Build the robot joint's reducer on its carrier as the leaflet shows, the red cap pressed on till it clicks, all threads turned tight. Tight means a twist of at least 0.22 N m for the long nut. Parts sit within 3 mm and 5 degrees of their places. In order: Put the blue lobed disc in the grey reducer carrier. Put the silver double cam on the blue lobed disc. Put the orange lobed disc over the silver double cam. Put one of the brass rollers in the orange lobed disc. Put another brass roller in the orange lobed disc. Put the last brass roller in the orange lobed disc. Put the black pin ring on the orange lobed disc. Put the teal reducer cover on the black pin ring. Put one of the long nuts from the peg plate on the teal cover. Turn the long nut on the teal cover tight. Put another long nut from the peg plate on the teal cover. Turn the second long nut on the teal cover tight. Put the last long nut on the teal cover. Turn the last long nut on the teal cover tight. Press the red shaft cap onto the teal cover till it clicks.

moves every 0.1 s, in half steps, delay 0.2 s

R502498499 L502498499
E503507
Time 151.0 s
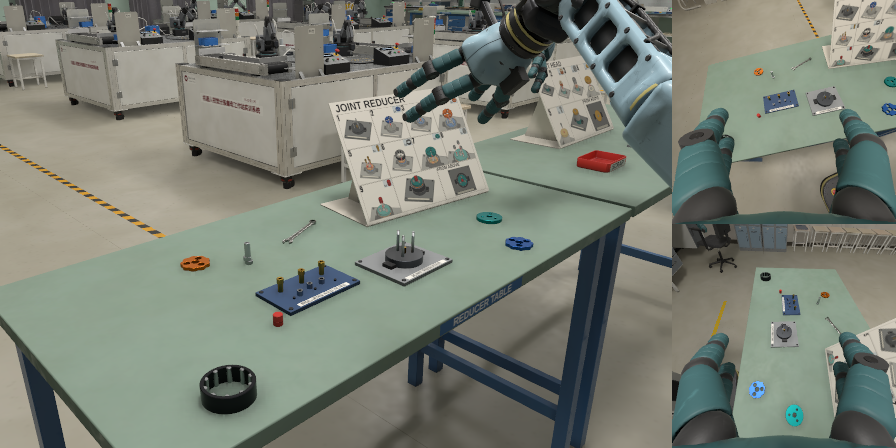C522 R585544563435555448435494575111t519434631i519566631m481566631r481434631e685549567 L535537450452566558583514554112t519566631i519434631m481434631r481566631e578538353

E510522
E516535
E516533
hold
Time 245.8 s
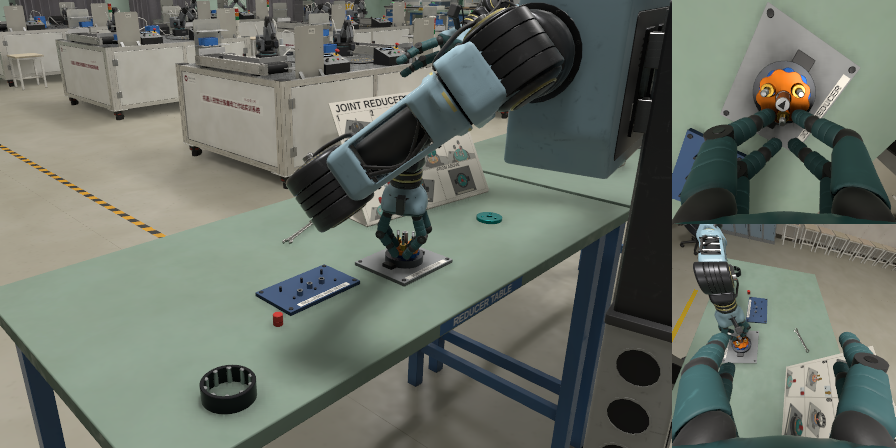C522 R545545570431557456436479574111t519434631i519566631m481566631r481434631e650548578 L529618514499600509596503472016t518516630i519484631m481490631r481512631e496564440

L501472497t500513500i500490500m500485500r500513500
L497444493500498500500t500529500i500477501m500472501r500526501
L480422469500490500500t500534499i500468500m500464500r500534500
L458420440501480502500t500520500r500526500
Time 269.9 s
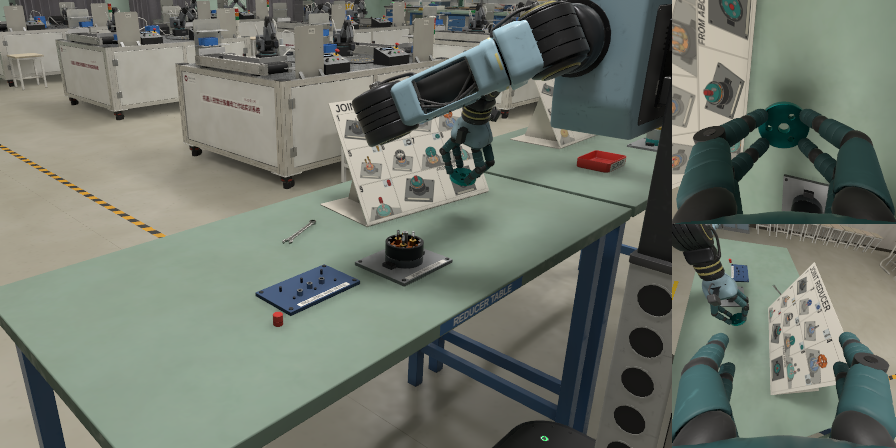C522 R600545626424557469449479583111t519434631i519566631m481566631r481434631e704548616 L569598572496595531569525432032t519524630i519476630m481475630r481524630e519551499

hold
hold
B500503500
B498512500
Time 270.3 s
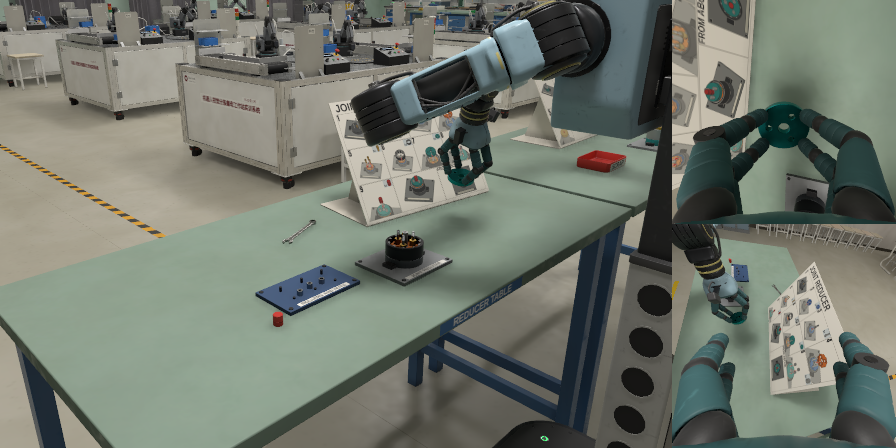C522 R600545627424557469449479583111t519434631i519566631m481566631r481434631e704548616 L568598572496595531568526431032t519524630i519476630m481475630r481524630e518550498

B496525500
B493537500
B492548500
B491556500
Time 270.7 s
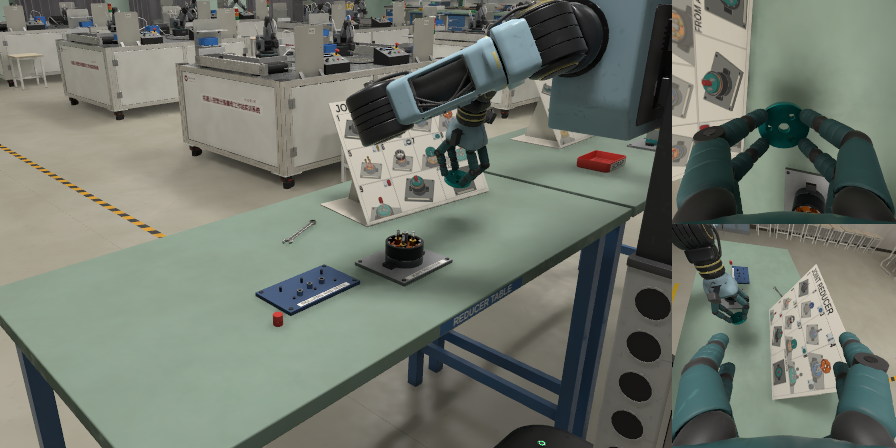C522 R596545622424557468449479584111t519434631i519566631m481566631r481434631e701547612 L564598567496595531568526431032t519524630i519476630m481475630r481524630e515550494

B490561500
B489562500
B490561500
B490556500
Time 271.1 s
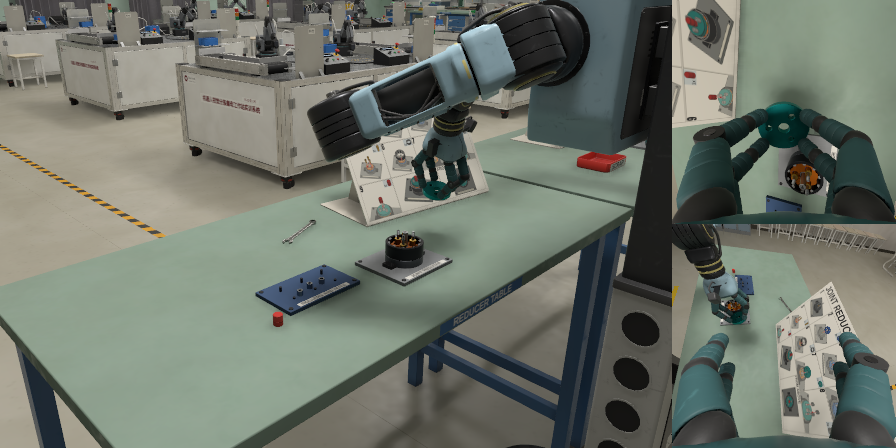C522 R580545600425558469449479583111t519434631i519566631m481566631r481434631e687547594 L549598546496595531568526431032t519524630i519476630m481475630r481524630e501550475

B491549500
B493540500
B496529500
B498516500
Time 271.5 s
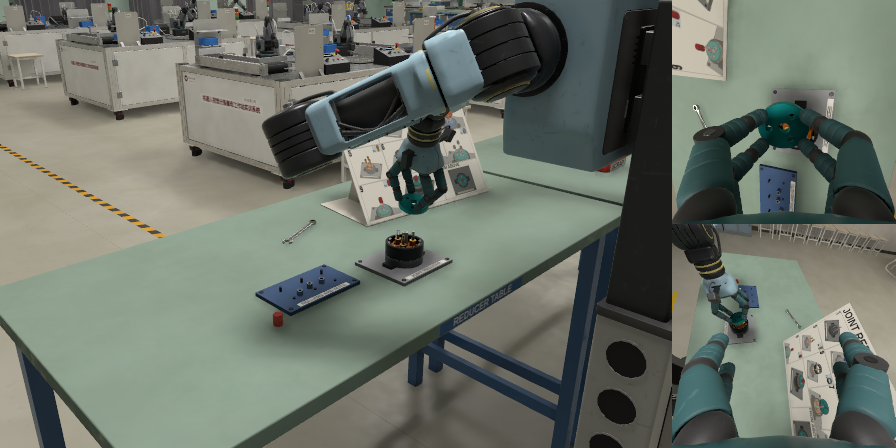C522 R568545583425558469449479583111t519434631i519566631m481566631r481434631e673548574 L536598528496595532568526431032t519524630i519476630m481475630r481524630e487550456

hold
hold
hold
hold
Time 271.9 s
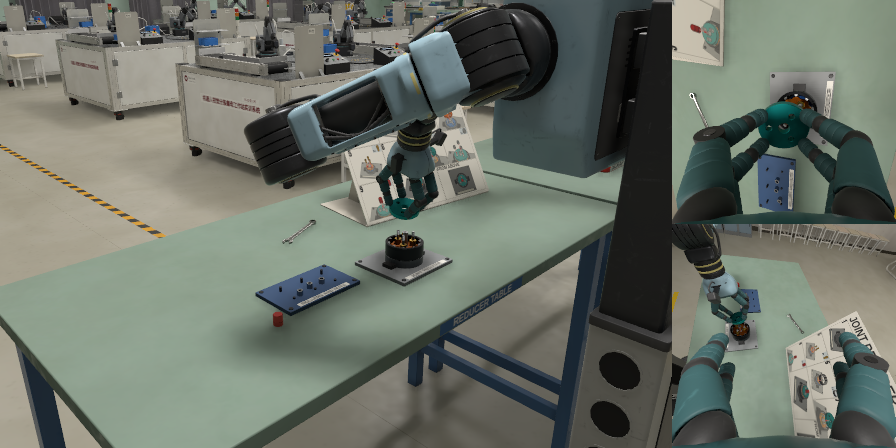C522 R563545577425558469449479583111t519434631i519566631m481566631r481434631e668548567 L531598522496595531568526431032t519524630i519476630m481475630r481524630e482550449

L498498494500500500500
hold
hold
hold
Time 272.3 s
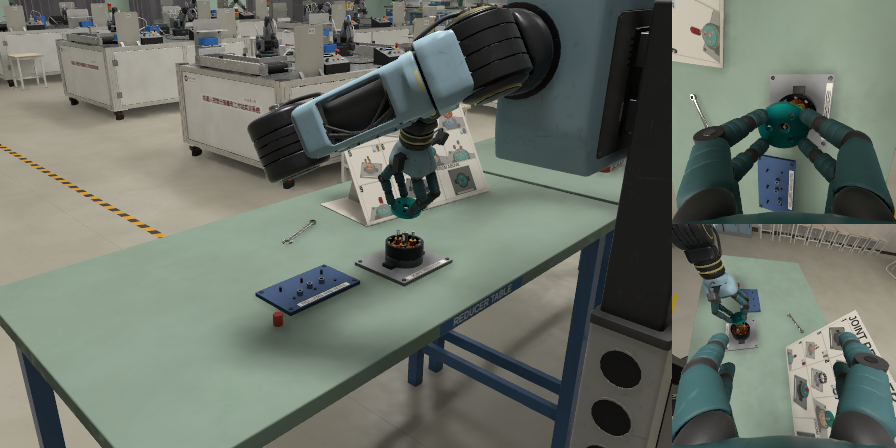C522 R564545577424557469449479583111t519434631i519566631m481566631r481434631e668548567 L532598522496595531568526431032t519524630i519476630m481475630r481524630e482550449

hold
hold
hold
L499512498487500499500
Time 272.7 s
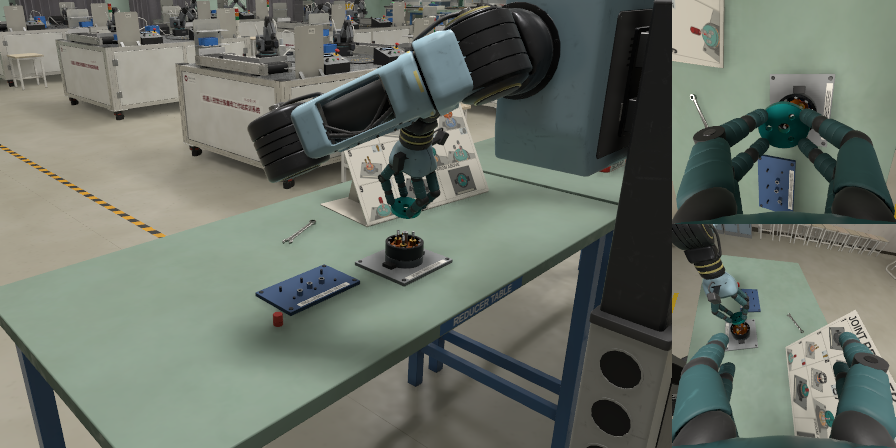C522 R563545577424557469449479583111t519434631i519566631m481566631r481434631e668548567 L532598522496595531568525431032t519524630i519476630m481475630r481524630e482550449

L497526499475500498500
L497538502461500495500
L499540503456500495500
L501538502461500495500
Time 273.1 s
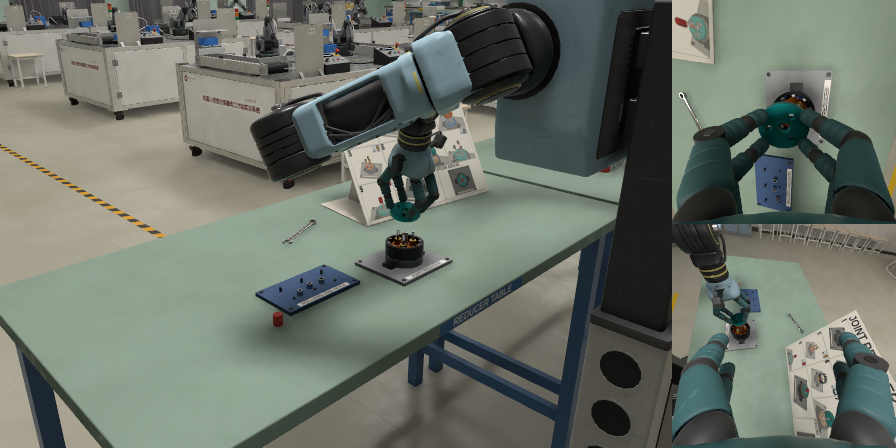C522 R563545577424558469449479583111t519434631i519566631m481566631r481434631e668548567 L532600522497597523568519429032t519524630i519476630m481475630r481524630e483551452

L502532499472500497500
L501522497484500498500
hold
hold
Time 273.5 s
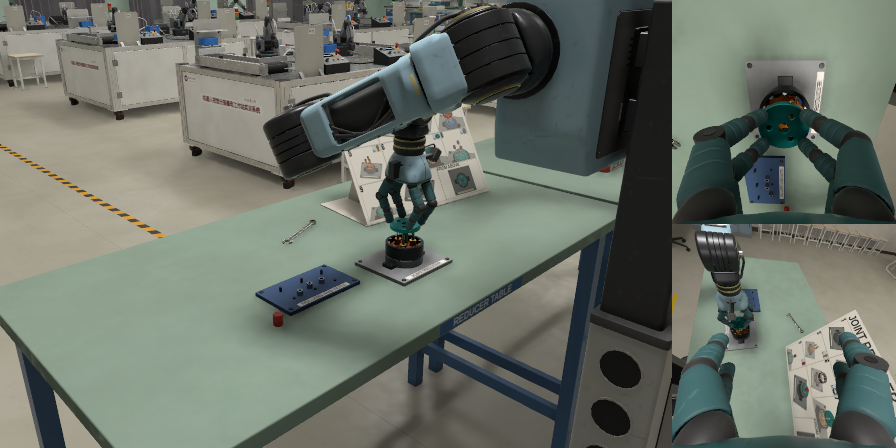C522 R563545577424558469449479583111t519434631i519566631m481566631r481434631e668548567 L532607523499600502568502427032t519524630i519476630m481475630r481524630e486552459

hold
hold
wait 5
L499500498501500502500
L500502500
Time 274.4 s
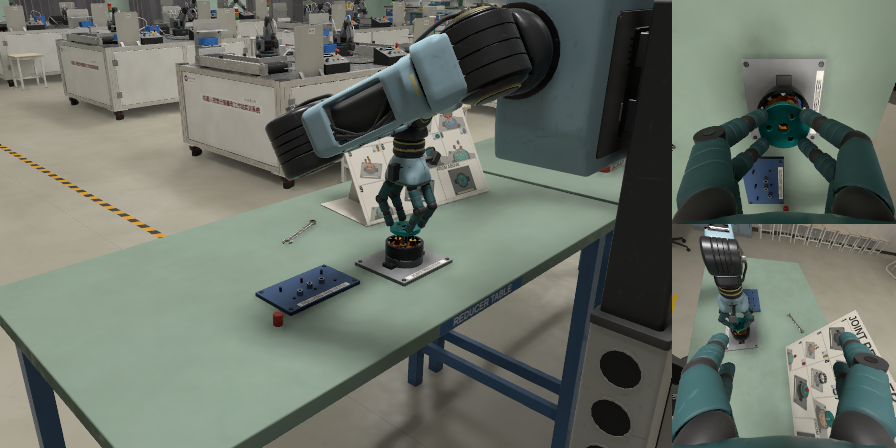C522 R563545577424557469449479583111t519434631i519566631m481566631r481434631e668548567 L532608522500600500568500427032t519524630i519476630m481475630r481524630e487553460

L502504499
L501506497501500502500
L501510497
L501512497
L501512497
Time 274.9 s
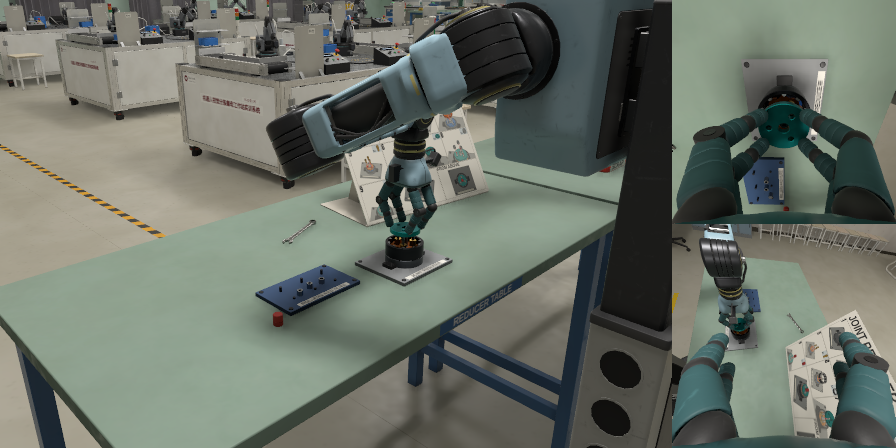C522 R563545577424557469449479583111t519434631i519566631m481566631r481434631e668548567 L532609523499600500568501427032t519524630i519476630m481475630r481524630e487553461

L501512497
L501514497
L499512498
L499510498
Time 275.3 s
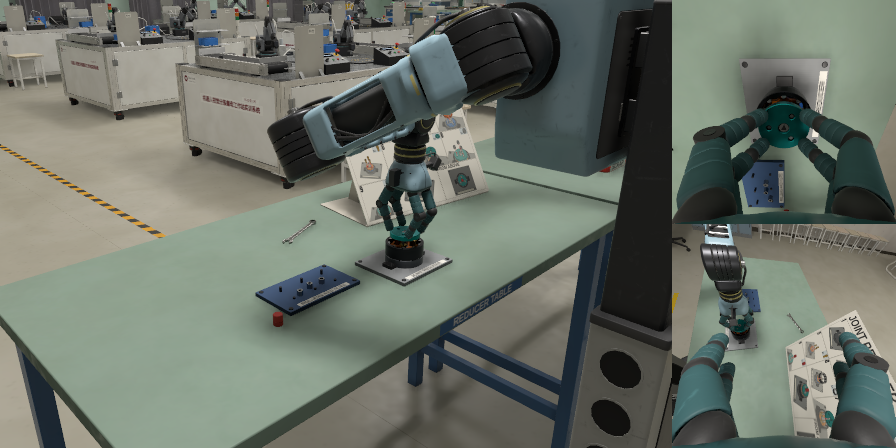C522 R563545577424557469449479583111t519434631i519566631m481566631r481434631e668548567 L532611523498600501568502427032t519524630i519476630m481475630r481524630e488554460

L499508498
L501508497
hold
hold
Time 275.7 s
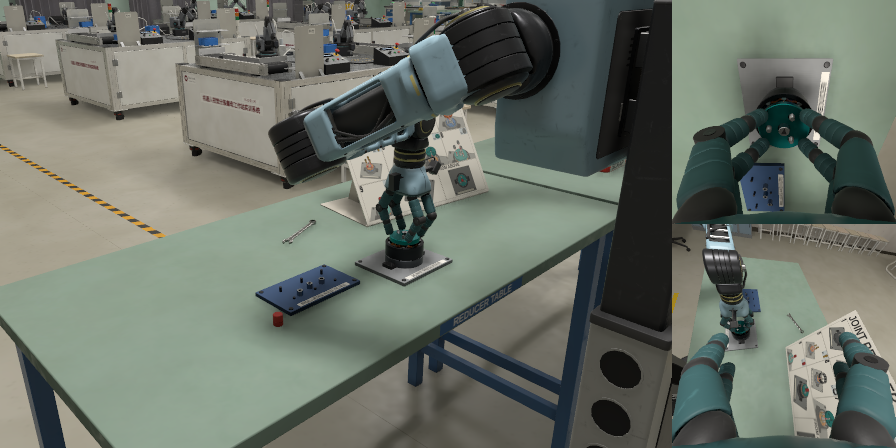C522 R563545577424557469449479583111t519434631i519566631m481566631r481434631e668548567 L532613523498600501568502427032t519524630i519476630m481475630r481524630e488555460

hold
Lt499489497i500520494m500520494r500481494
Lt500501502i500506501m500506501r500494501
Lt500521505i500485505m500482505r500515505
Lt499535503i500465503m500463502r500535503
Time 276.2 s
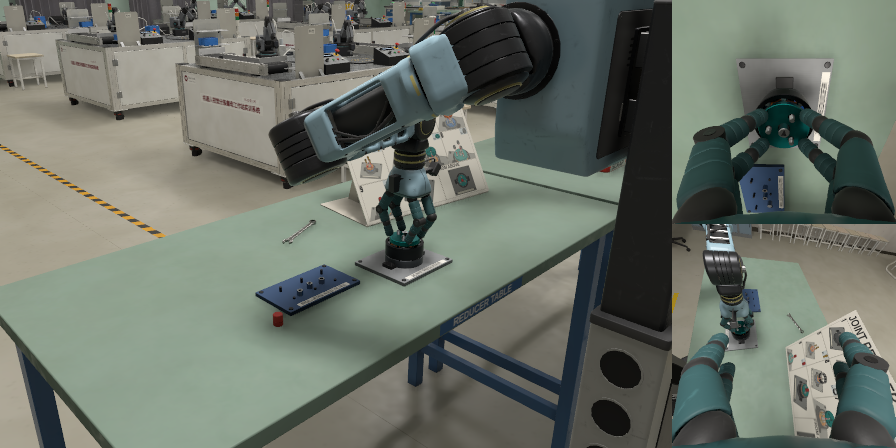C522 R563545577424557469449479583111t519434631i519566631m481566631r481434631e668548567 L532613523498600501568502427032t519524630i519476630m481476631r481524630e488555460

Lt499537498i500459499m500464499r500540499
Lm500475496r500529496
Lt500510497m500486496
hold
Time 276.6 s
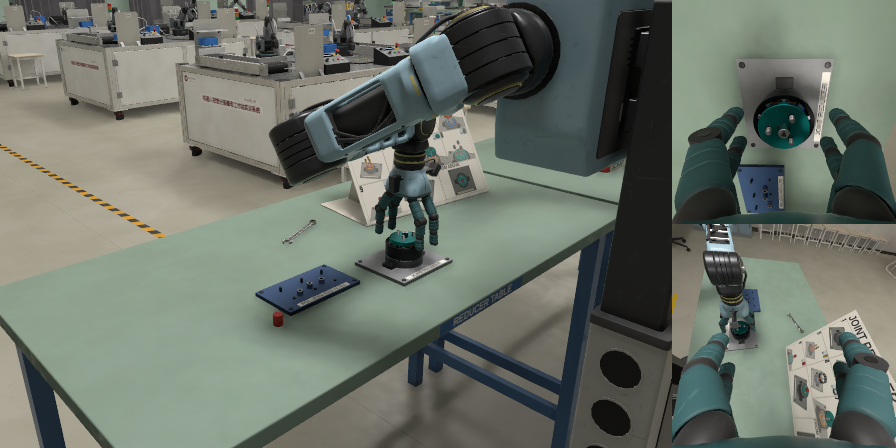C522 R563545577424557469449479583111t519434631i519566631m481566631r481434631e668548567 L532614523498600501568502427091t518556634i519449635m481448635r481552635e488555460

Lm500496499
L498490497500504500500t500488500i500511500m500512500r500489500
L495472496500512500500i500511500m500512500
L487460492501528502500t500489500i500510500m500511500r500489500
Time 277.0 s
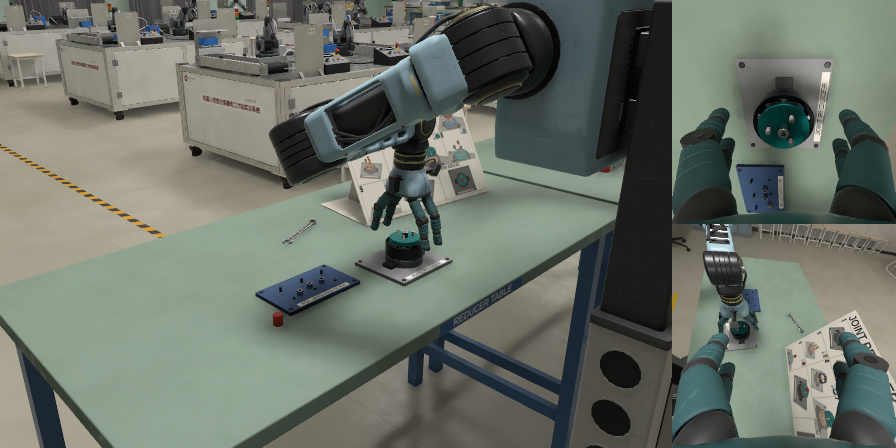C522 R563545577424557469449479583111t519434631i519566631m481566631r481434631e668548567 L532613523498600501568502427112t518565631i519435632m481435631r481565631e488555460

L475458483503548501500t500489499i500509499m500510499r500490499
L465466475504564502500t500488496i500510499m500511498r500490499
L455476472508574505500t500488490i500510497m500511493r500489495e464458456
L455486472509576506500t500483483i500511490m500514486r500488488
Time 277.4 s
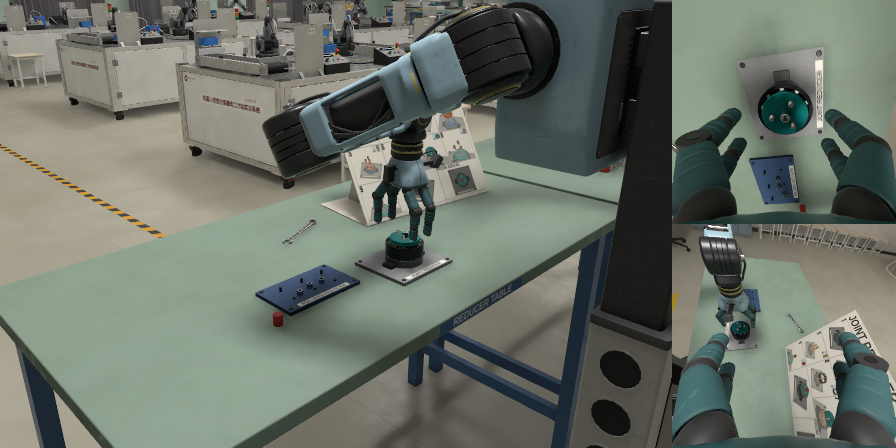C522 R563545577424557468449479583111t519434631i519566631m481566631r481434631e668548567 L529608521498600502554503416083t518548631i519449632m481450631r481550631e486552459

L456492474510578508500t500486485i500515484m500516484r500483483
L459494474509578511500t500490489i500515484m500513486r500486485
L462496475510580512500t500492494i500512487m500509490r500490489
L462498475507580514500t500492497i500508491m500508494r500492493
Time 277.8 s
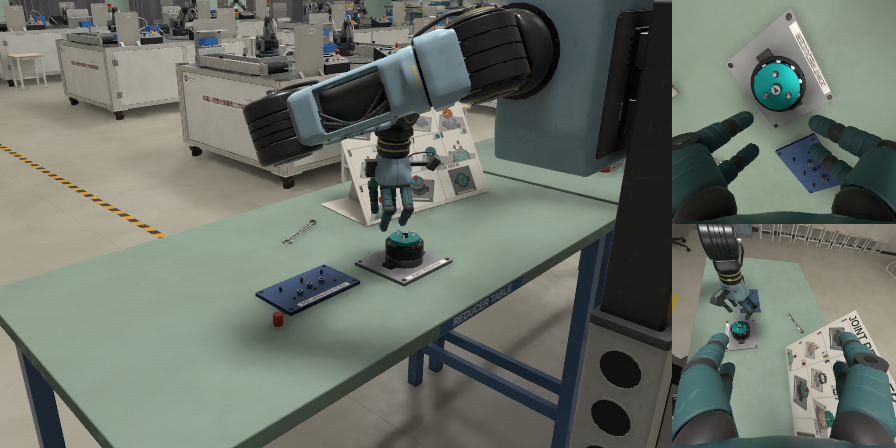C522 R563545577424557469449479583111t519434631i519566631m481566631r481434631e668548567 L522605517497600509512509401047t519529614i519465620m481468617r481533619e480546451

L463498476504580514500t500492499i500508495m500508497r500493496
L465500475500580514500i500509498m500508499r500491498
L464500478498580516500t500497498i500502498m500501498r500499498
L466500477495580515500t500495497i500505496m500505496r500495496
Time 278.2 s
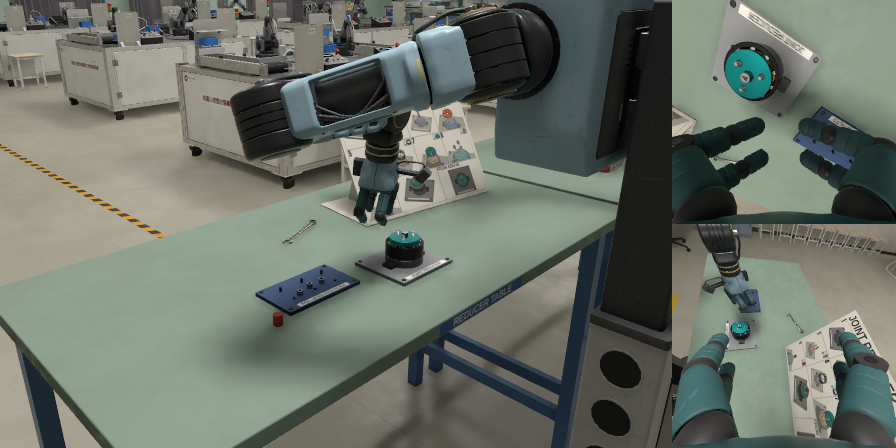C522 R563545577424557468449479583111t519434631i519566631m481566631r481434631e668548567 L516605514495599515466512407026t519519610i519477610m481478610r481523610e478541442

L465500480494578516500t500498499i500503498m500503498r500497498e492472477
L465500480493578514500t500497498i500507497m500508497r500492497
L465502480493578514500t500495497i500510495m500510495r500490495
L464502478490580514500t500502502i500500502m500499502r500501502
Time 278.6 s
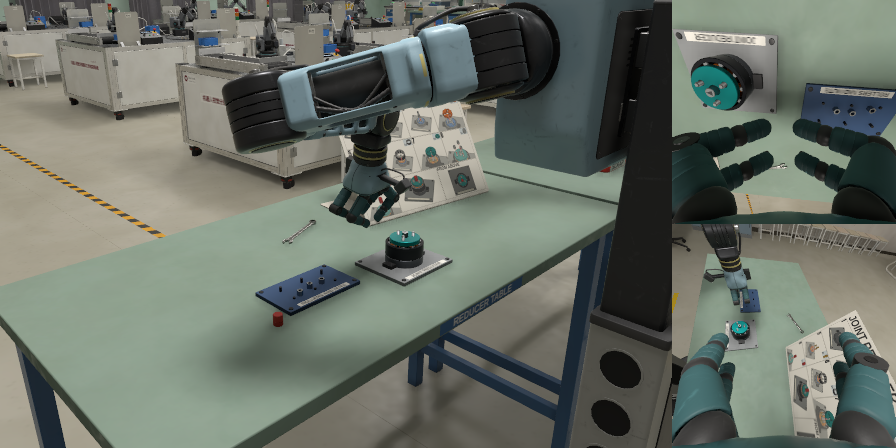C522 R563545577424557469449479583111t519434631i519566631m481566631r481434631e668548567 L510605510493599516427506432017t519515607i519482607m481483607r481518607e476537437

L464506478489580512500
L465508480487580509500r500505504
L467514479484580505500
L468518480483578504500i500499501
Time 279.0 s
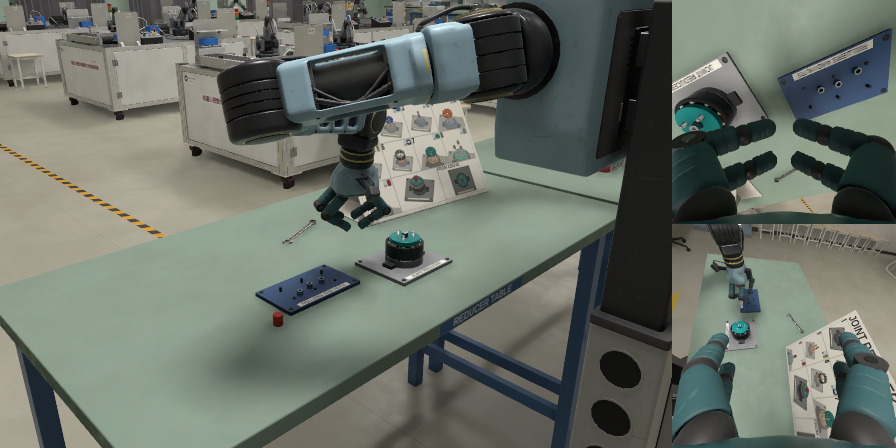C522 R563545577424557469449479583111t519434631i519566631m481566631r481434631e668548567 L504606507493599513404497472015t519516609i519484608m481485608r481516608e475534433

L468524480484578501500
L470530484484578498500e499494506
L473538484486580497500e499498510
L480544487489578498500e500502514
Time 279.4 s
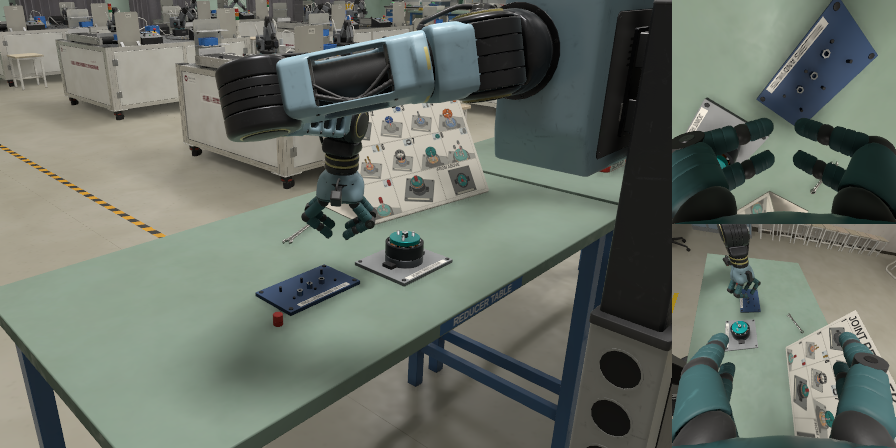C522 R563545577424557469449479583111t519434631i519566631m481566631r481434631e668548567 L498609504496600507402495517018t519517609i519483609m481483609r481517609e475532431

L486548490492570498500
L491544494494558499500
L497538495497544499500
L498526497500528500500
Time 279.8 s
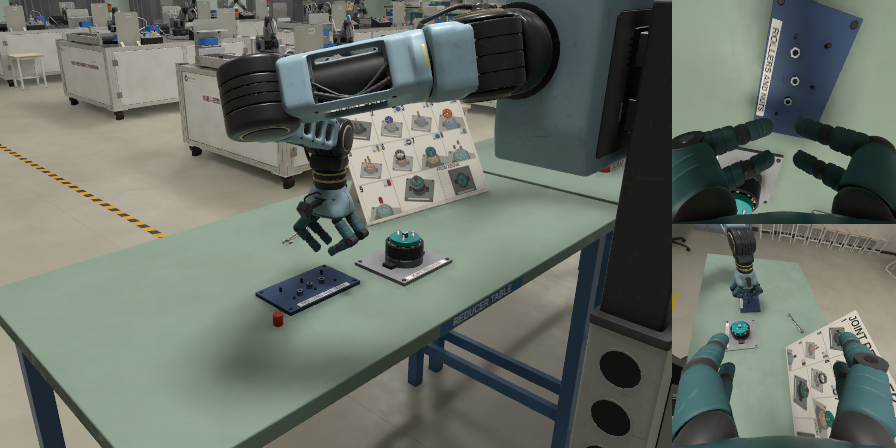C522 R563545577424558469449479583111t519434631i519566631m481566631r481434631e668547567 L495617502500600501418499557018t519517609i519483609m481483609r481517609e475532433

L501514497500514500500
hold
hold
hold
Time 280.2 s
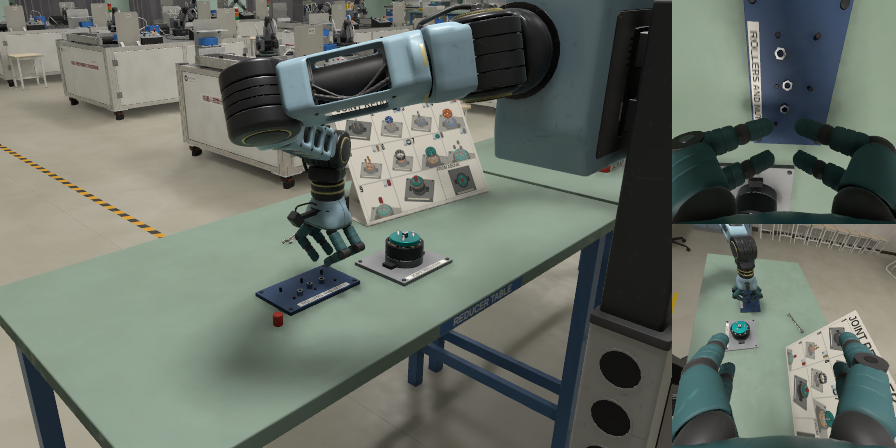C522 R563545577424558469449479583111t519434631i519566631m481566631r481434631e668547567 L494621502500600500428500570018t519517609i519483609m481483609r481517609e475534434

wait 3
L500510500500498500500
L498524501500494500500
L499540503
L498546501500494500500
L500542500
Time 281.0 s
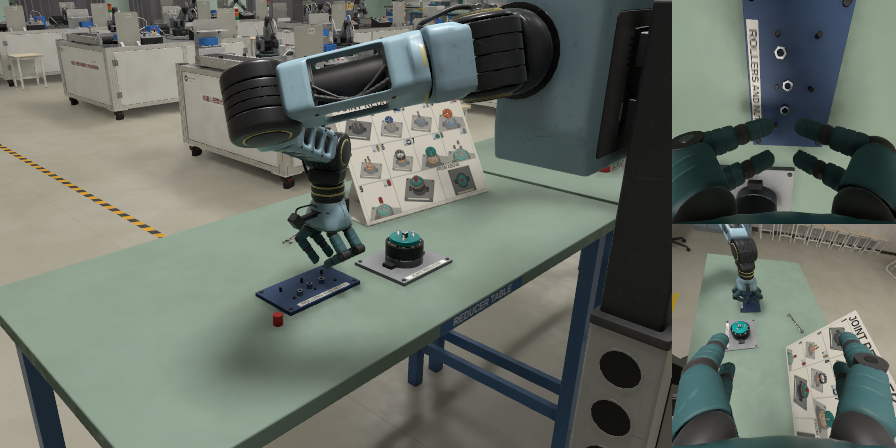C522 R563545577424557469449479583111t519434631i519566631m481566631r481434631e668548567 L494623502500600500428500569018t519517609i519483609m481483609r481517609e476535435

L501532497
L501518497501498502500
hold
L500502500
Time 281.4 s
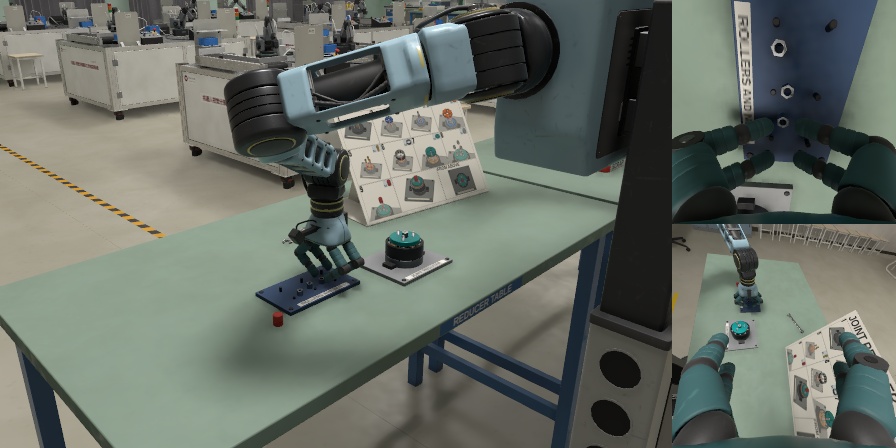C522 R563545577424558469449479583111t519434631i519566631m481566631r481434631e668547567 L494630502500600499426501567018t519517609i519483609m481483609r481517609e476538437

hold
hold
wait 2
L501500497502502499500t500495500i500505500m500505500r500495500
L501502497502504499500
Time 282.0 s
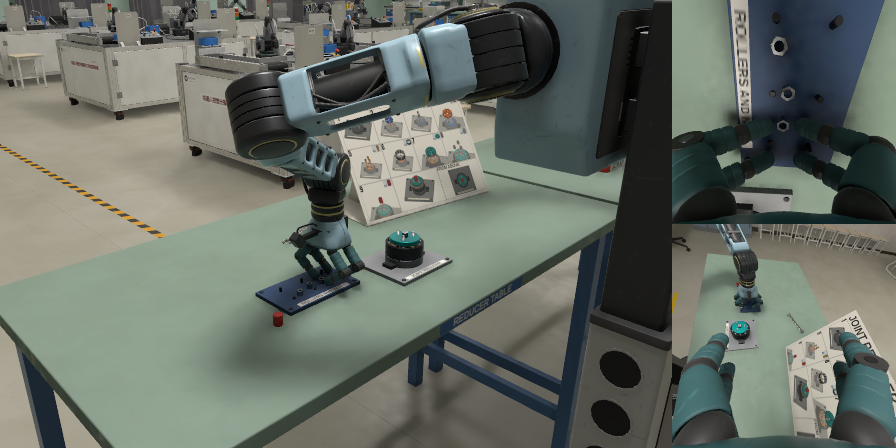C522 R563545577424557469449479583111t519434631i519566631m481566631r481434631e668548567 L494631502500600500426500567018t519517609i519483609m481483609r481517609e476539438

Lt500495500i500505500m500505500r500495500
Lt500495500i500505500m500505500r500495500
L501500497t500500501i500500501m500505500r500495500
Lt500501500i500499500m500505500r500495500
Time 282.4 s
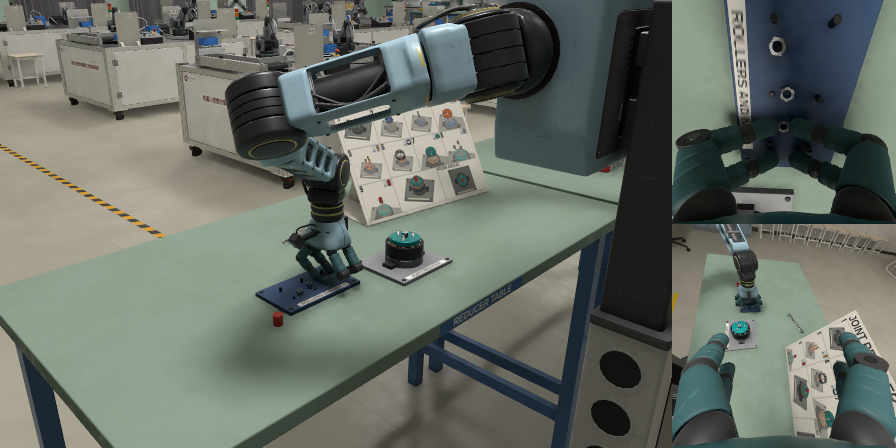C522 R563545577424557469449479583111t519434631i519566631m481566631r481434631e668547567 L494631502500600500427500568008t519511609i519488609m481488609r481512609e476539437

Lm500505500r500495500
Lt500498499i500502499m500500499r500500499
Lt500496498i500505497m500502497r500498497
Lt500495497i500508495m500505495r500495495
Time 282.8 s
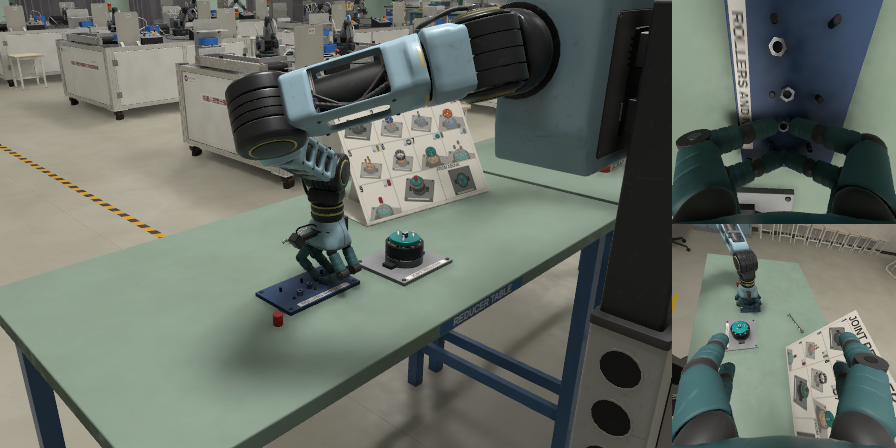C522 R563545577424557469449479583111t519434631i519566631m481566631r481434631e668548567 L494631502500600500427500568008t519512609i519487609m481493609r481507609e476539437

Lt500495496i500509494m500506495r500494495
L501496497t500495497i500508495
L502474499500504500500m500505497r500495497
L504446499501508502500
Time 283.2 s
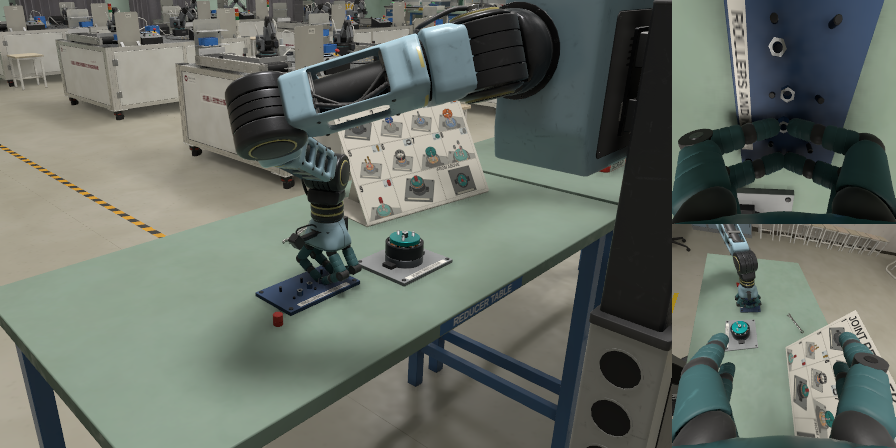C522 R563545577424558469449479583111t519434631i519566631m481566631r481434631e668548567 L494631502500600500427500568005t519510608i519489608m481494607r481506607e476539437

L518414505509520506500
L534396511515532512500e491454482
L567402526523544516500
L596420537525554517500
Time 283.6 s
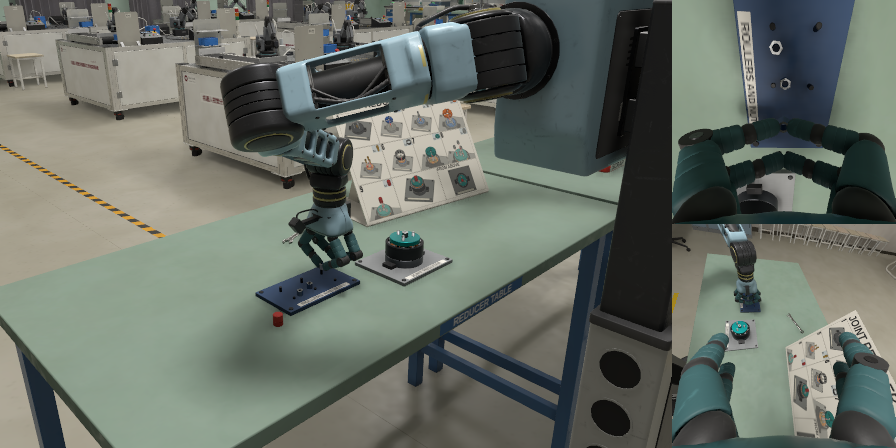C522 R563545577424557468449479583111t519434631i519566631m481566631r481434631e668548567 L495622503498600503431497573005t519510608i519489608m481494607r481506607e476536435

L623450549519562514500
L635476557507568507500
L640492564489566498500
L637500563474562493500
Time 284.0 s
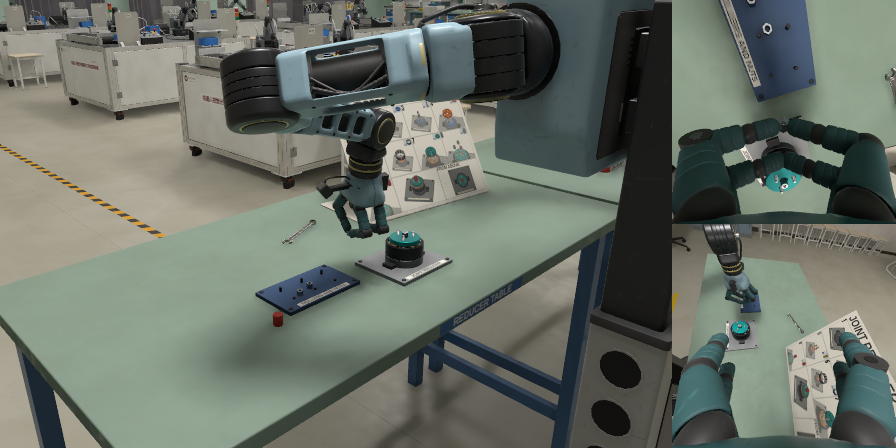C522 R563545577424558469449479583111t519434631i519566631m481566631r481434631e668548567 L511609510492598517458482589005t519510608i519489608m481494607r481506607e475531438

L625510557470552494500
L610518548475542495500
L577528531486528497500
L546530515494516499500
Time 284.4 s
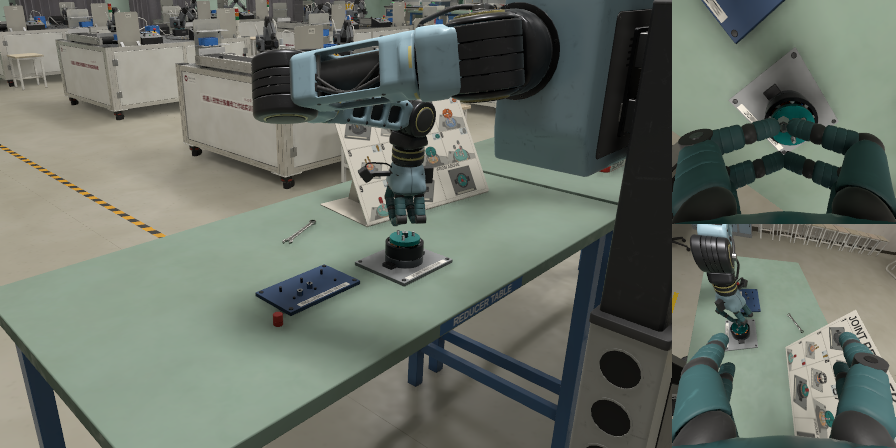C522 R563545577425558469449479583111t519434631i519566631m481566631r481434631e668547567 L533610520499600505490495599005t519510608i519489608m481494607r481506607e481534462

L519524504499508498500
hold
hold
hold
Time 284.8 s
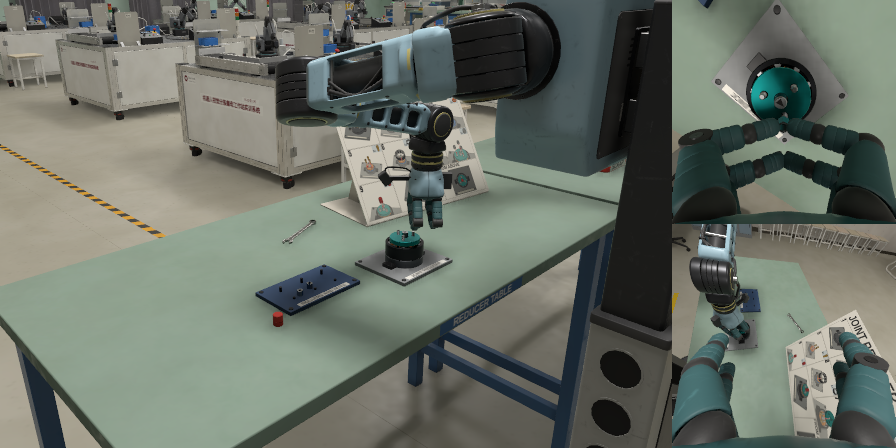C522 R563545577424558469449479583111t519434631i519566631m481566631r481434631e668547567 L541615523500600500500500600005t519510608i519489608m481494607r481506607e487537473

hold
hold
hold
hold
hold
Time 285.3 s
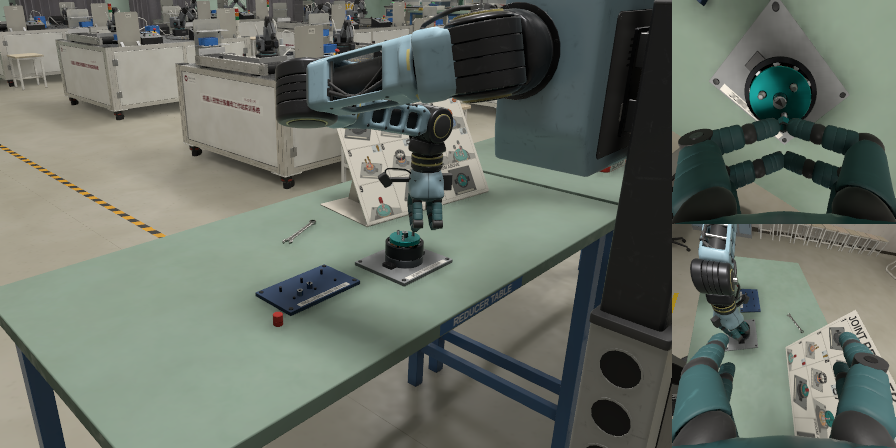C522 R563545577424557469449479583111t519434631i519566631m481566631r481434631e668548567 L541615524500600500501500600005t519510608i519489608m481494607r481506607e487538473

hold
L500500500501500502500
L498502501
L500504500
L499506498
L501510497
L501510497
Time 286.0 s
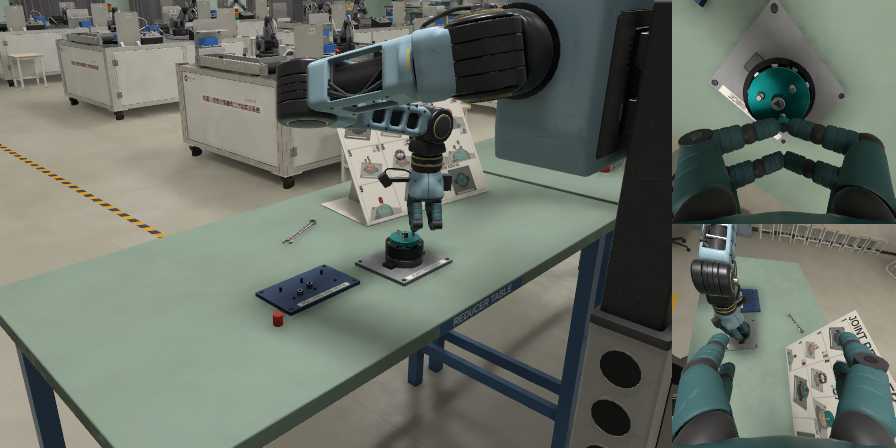C522 R563545577424557469449479583111t519434631i519566631m481566631r481434631e668548567 L541615524499600500501500600005t519510608i519489608m481494607r481506607e488538473

L501508497
L501504497500500500500
L499502498
hold
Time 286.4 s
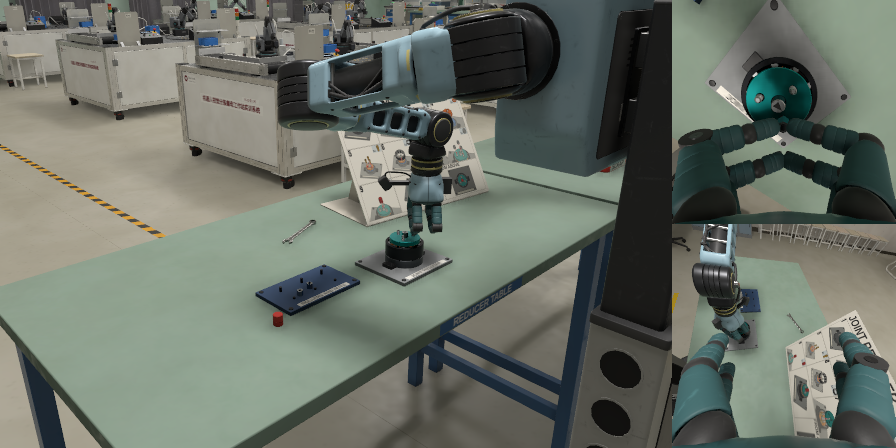C522 R563545577424557469449479583111t519434631i519566631m481566631r481434631e668548567 L541617524499600500500500600005t519510608i519489608m481494607r481506607e488539473

hold
Lt500498499i500504498m500502499r500497499
Lt500501500i500501500m500501500r500501500
Lt500502500i500498500m500498500r500502500
Lt500504500i500496500m500496500r500504500
Lr500503499
L501500497
Li500500499m500496500r500503500
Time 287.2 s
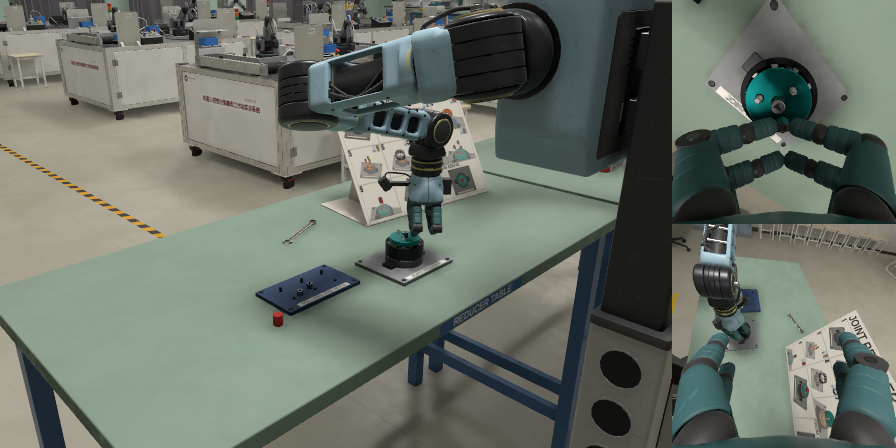C522 R563545577424557469449479583111t519434631i519566631m481566631r481434631e668548567 L540617524499600500500500600010t519512609i519486609m481492608r481508608e488539473

Li500501500m500496501r500504501
hold
Lm500498501r500502501
hold
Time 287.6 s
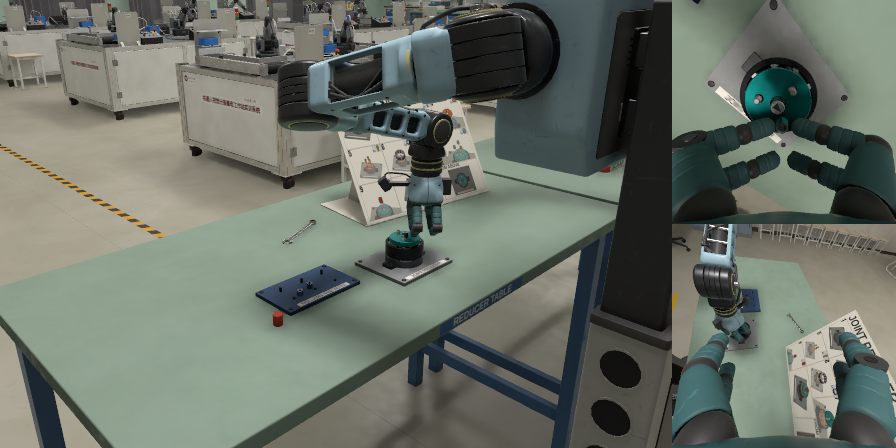C522 R563545577424557469449479583111t519434631i519566631m481566631r481434631e668548567 L540617524499600500500500600013t519514609i519485609m481488608r481512608e488539473

Lr500501501
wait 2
L498498487500486500500
L497496478499474498500
L506496484499464498500
L517498494499462498500t500499500e507504507
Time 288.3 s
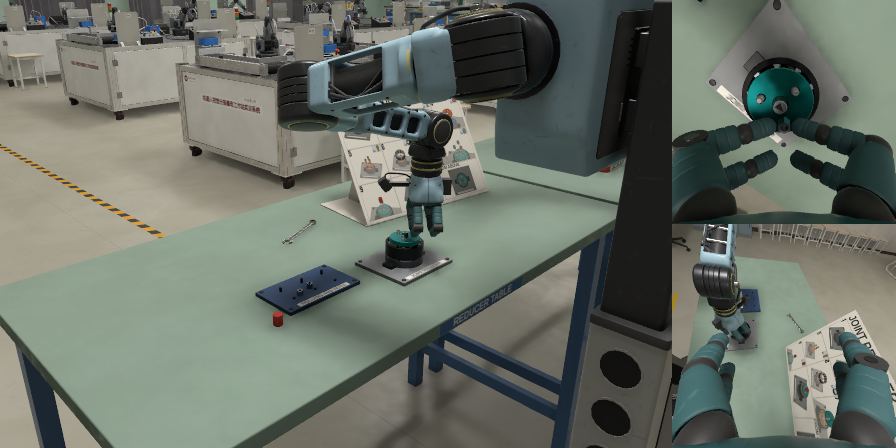C522 R563545577424557469449479583111t519434631i519566631m481566631r481434631e668548567 L540617523499600500497500600013t519514609i519485609m481486609r481514609e488539473

L523500492500470500500
L521500491
L509500513t500495498
L495498539
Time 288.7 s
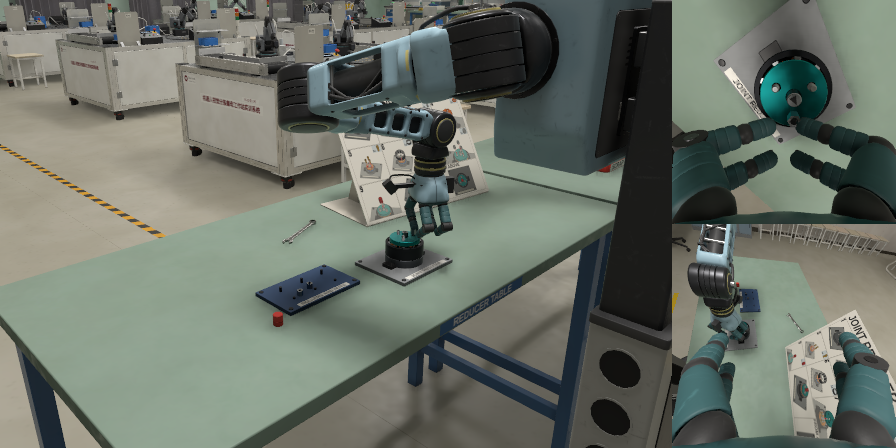C522 R563545578424557468449479584111t519434631i519566631m481566631r481434631e668547567 L543617523500600500478500598016t519518611i519485609m481486609r481514609e488540473

L486498540t500496498
L483498521t500500499
L481500500t500501500
L477500491t500502501
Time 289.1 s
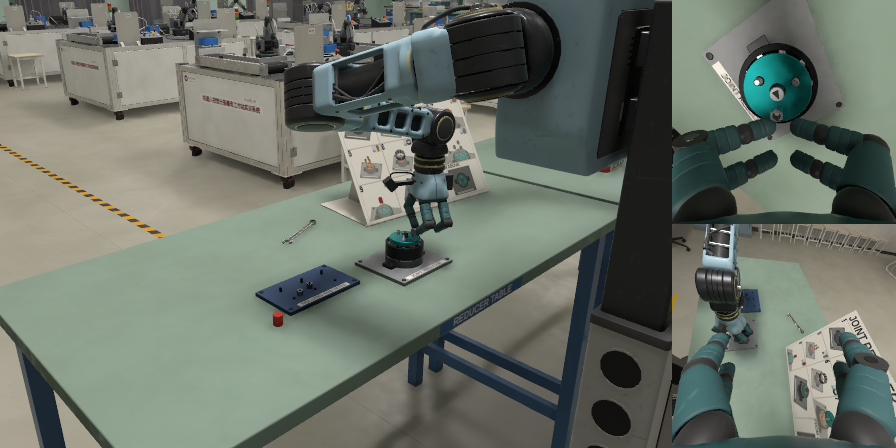C522 R563545577424557469449479583111t519434631i519566631m481566631r481434631e668547567 L542617527500600499476501597011t519512608i519485609m481486609r481514609e490540476

L482500473i500502499
L493500459i500504498
L509500466i500505498
L523500480i500502499
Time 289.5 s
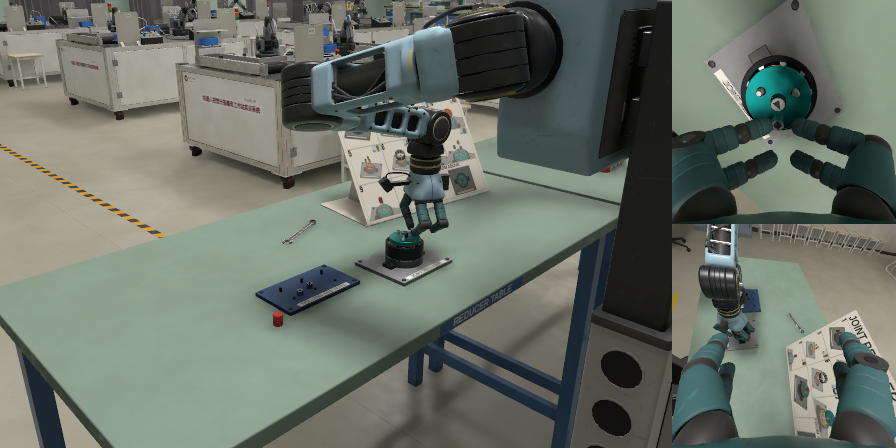C522 R564545577424557469449479583111t519434631i519566631m481566631r481434631e668547567 L540617525500600500476500597015t519514609i519484610m481486609r481514609e489540474

L529500486
L526500488i500499500
L510500512t500496498
L495500539t500495497
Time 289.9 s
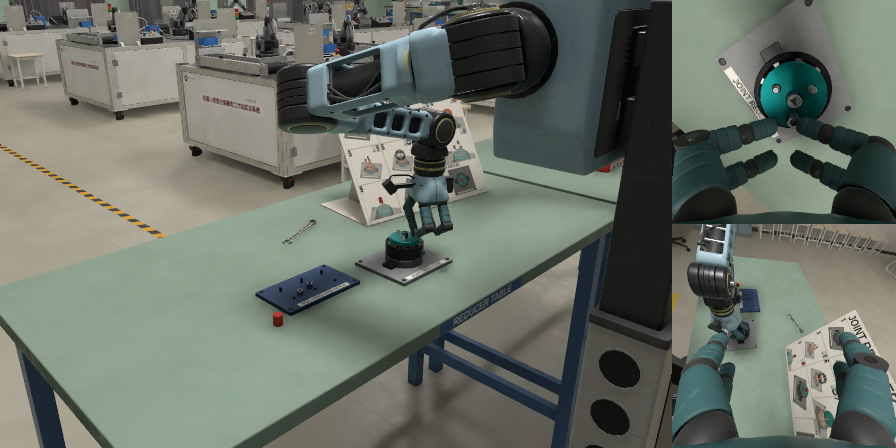C522 R563545578424557468449479584111t519434631i519566631m481566631r481434631e668548567 L542617523500600500476500597015t519518611i519487609m481486609r481514609e488540473

L485500539
L483500521t500499500
L481498500t500501501
L477498491i500501500
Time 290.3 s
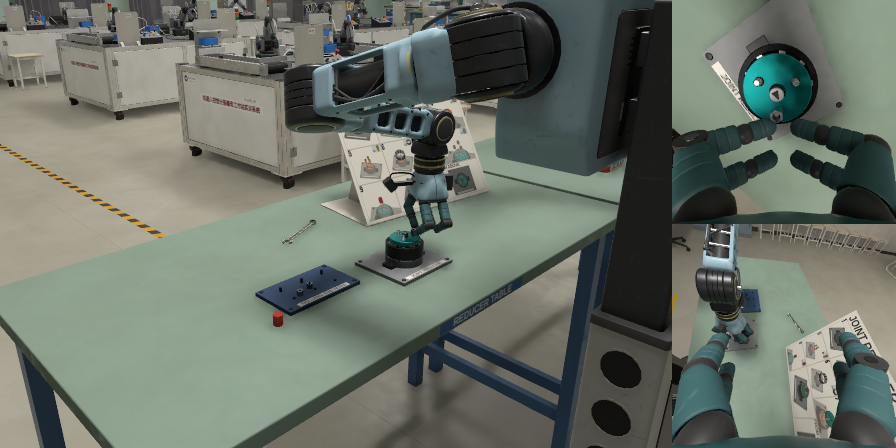C522 R563545577424558469449479583111t519434631i519566631m481566631r481434631e668547567 L542617527500600499476501597012t519513608i519485609m481486609r481514609e490540476

L482500473
L493500459i500504499
L510500465i500505498
L523500480i500502499
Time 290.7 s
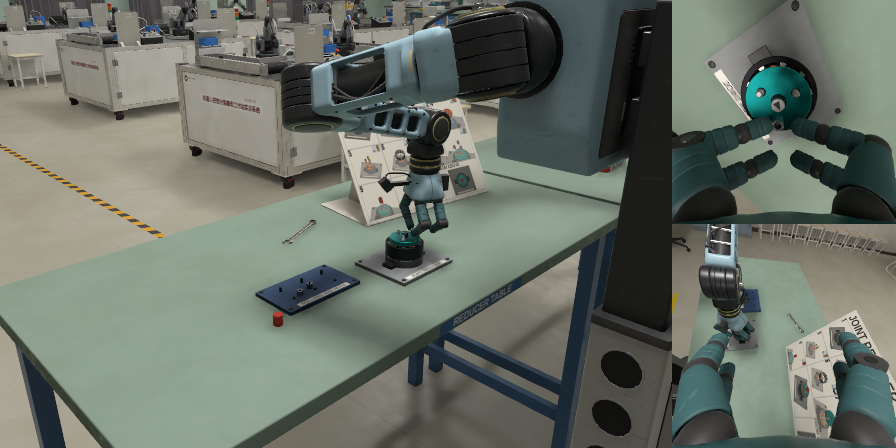C522 R564545577424557469449479583111t519434631i519566631m481566631r481434631e668547567 L540617525500600500476500597014t519514609i519483610m481486609r481514609e489540474

L529500486
L526500488i500499500
L512500511t500496498
L495500537t500496498
